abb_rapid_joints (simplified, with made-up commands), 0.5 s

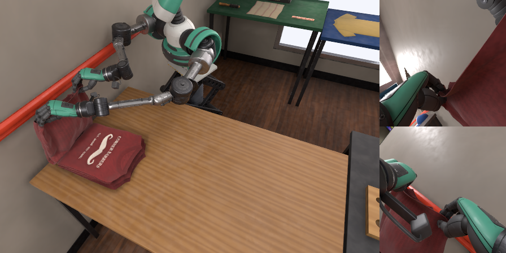R joints 108 -14 -95 57 20 -100 97, 660 87 1105, 63 -31 -71, 59 -41 70, 0, tips 19 45 122, 24 59 126, 5 55 125, -12 50 122, -27 52 110. L joints 88 33 -67 55 120 -6 -55, 831 181 1109, 81 -25 -54, -45 32 -83, 0, tips 12 -44 123, 21 -58 126, 3 -56 126, -12 -50 121, -28 -52 109. Torso joints 213. Base. Camera 766 1026 1746, -40 -54 -74, -79 62 -3
T_ROB_R: MoveAbsJ [108.3,-13.7,-94.7,57.2,19.6,-99.8,96.9], v10, fine, tool0;
T_ROB_R: g_MoveTo 0.0;
T_ROB_R: Set_thumb [18.7,45.3,122.1];
T_ROB_R: Set_index [23.9,59.2,126.4];
T_ROB_R: Set_middle [4.8,54.5,125.1];
T_ROB_R: Set_ring [-12.3,49.8,121.7];
T_ROB_R: Set_little [-27.3,52.0,109.6];
T_ROB_L: MoveAbsJ [88.3,32.7,-67.0,54.8,119.8,-6.0,-55.0], v10, fine, tool0;
T_ROB_L: g_MoveTo 0.0;
T_ROB_L: Set_thumb [12.2,-44.0,122.8];
T_ROB_L: Set_index [20.6,-58.0,126.3];
T_ROB_L: Set_middle [3.3,-56.3,125.8];
T_ROB_L: Set_ring [-12.4,-50.5,121.5];
T_ROB_L: Set_little [-28.0,-51.9,109.3];
Set_torso [213.0];
Set_base [0.0,0.0,0.0];

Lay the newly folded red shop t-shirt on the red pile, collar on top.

T_ROB_R: MoveAbsJ [107.6,-15.3,-94.8,56.2,18.9,-100.2,97.9], v30, fine, tool0;
T_ROB_R: Set_thumb [20.1,73.3,106.2];
T_ROB_R: Set_index [19.5,36.0,116.2];
T_ROB_R: Set_middle [5.0,45.3,120.2];
T_ROB_R: Set_ring [-12.3,49.7,121.7];
T_ROB_R: Set_little [-27.2,52.0,109.6];
T_ROB_L: MoveAbsJ [87.3,35.4,-66.3,57.3,119.5,-6.4,-54.7], v40, fine, tool0;
T_ROB_L: Set_thumb [16.8,-57.5,117.3];
T_ROB_L: Set_index [20.0,-46.3,121.8];
T_ROB_L: Set_middle [4.1,-51.4,122.7];
T_ROB_L: Set_little [-28.0,-51.8,109.3];
Set_base [0.1,0.0,0.0];
